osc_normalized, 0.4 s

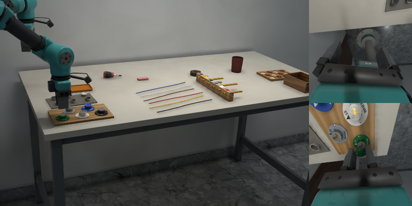R 700 -41 70, 0 0 -100, 28 -96 0, 27. L 538 282 215, 0 0 -100, 0 -100 0, 94. Camera 833 -1523 674, 14 92 -38, 99 -14 4

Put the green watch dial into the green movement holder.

[-0.008, -0.026, -0.168, 0.000, 0.000, 0.000, 0.55, 0.000, 0.000, 0.000, 0.000, 0.000, 0.000, -1.00]
